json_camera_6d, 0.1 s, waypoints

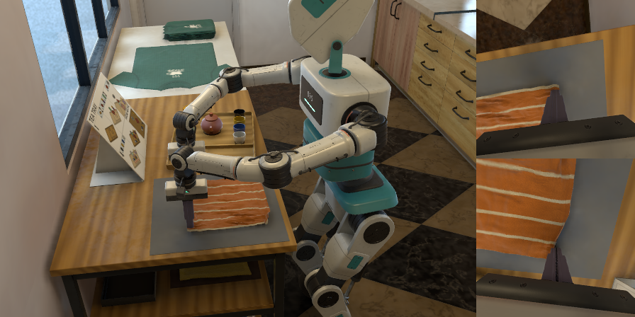R -178 90 1806, 3 84 53, -100 7 -6, 2. L -157 218 1603, 3 85 53, -100 7 -6, 0. Base. Camera 1872, -3 -84 -53
{"right": {"position": [-0.178, 0.090, 1.806], "rotation": [0.085, 0.530, -0.844, -0.996, 0.071, -0.056], "gripper": 0.002}, "left": {"position": [-0.157, 0.218, 1.603], "rotation": [0.089, 0.527, -0.845, -0.996, 0.071, -0.060], "gripper": 0.000}, "base": [0.000, 0.000, 0.000]}

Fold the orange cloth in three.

{"right": {"position": [-0.177, 0.092, 1.808], "rotation": [0.094, 0.531, -0.842, -0.995, 0.078, -0.062], "gripper": 0.000}, "left": {"position": [-0.161, 0.210, 1.597], "rotation": [0.088, 0.529, -0.844, -0.996, 0.069, -0.060], "gripper": 0.040}, "base": [0.000, 0.000, 0.000]}
